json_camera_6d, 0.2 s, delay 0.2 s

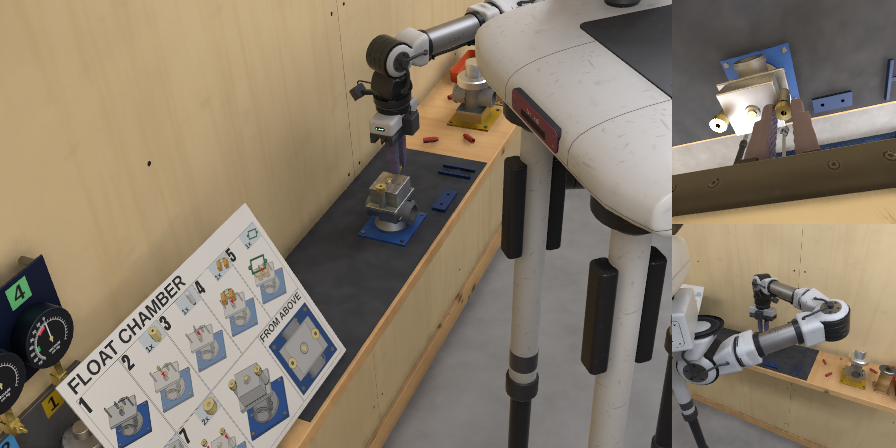R 117 -115 1661, 10 81 58, 48 -55 69, 17. Base. Camera 1004, -10 -81 -58
{"arm": {"position": [0.117, -0.115, 1.661], "rotation": [-0.872, -0.206, 0.444, 0.479, -0.548, 0.686], "gripper": 0.017}, "base": [0.000, 0.000, 0.000]}

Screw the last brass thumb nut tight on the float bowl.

{"arm": {"position": [0.117, -0.116, 1.661], "rotation": [-0.062, -0.575, 0.816, 0.992, -0.124, -0.012], "gripper": 0.000}, "base": [0.000, 0.000, 0.000]}
